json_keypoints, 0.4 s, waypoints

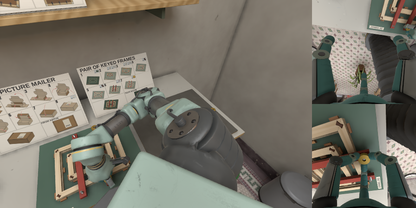R 320 -185 73, 0 0 -100, -14 99 0, 24, tips 0 -20 147, 17 10 146, -17 10 147. L 444 85 345, 0 0 -100, 0 -100 0, 142, tips 0 82 147, 71 -41 147, -71 -41 147. Base. Head -65 44. Camera 61 -75 684, 30 -65 -70, -91 -42 0
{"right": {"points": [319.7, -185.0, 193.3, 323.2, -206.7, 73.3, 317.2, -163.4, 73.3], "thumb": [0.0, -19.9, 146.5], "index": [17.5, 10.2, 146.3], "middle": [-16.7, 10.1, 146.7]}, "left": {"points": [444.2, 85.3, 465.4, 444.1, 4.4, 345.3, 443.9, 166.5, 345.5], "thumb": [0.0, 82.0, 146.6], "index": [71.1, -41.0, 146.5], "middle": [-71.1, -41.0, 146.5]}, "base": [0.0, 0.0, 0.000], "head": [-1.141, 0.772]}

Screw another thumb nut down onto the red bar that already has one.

{"right": {"points": [319.1, -184.0, 193.4, 335.3, -203.9, 73.6, 304.2, -165.7, 73.2], "thumb": [0.0, -23.3, 146.9], "index": [20.4, 11.6, 146.5], "middle": [-19.6, 11.8, 147.0]}, "left": {"points": [444.3, 85.9, 465.2, 444.2, 4.9, 345.2, 444.2, 167.0, 345.2]}, "base": [-0.5, 0.4, 0.000]}
